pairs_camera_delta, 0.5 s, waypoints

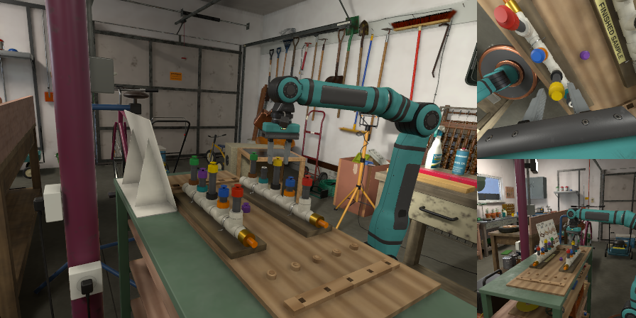R 129 4 922, -6 97 22, -98 -2 -18, 43. Camera 376, 6 -97 -22

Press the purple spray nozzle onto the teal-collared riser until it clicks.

position x=-17 y=-44 z=-19 rotation rx=+0.0 ry=+0.7 rz=+0.0
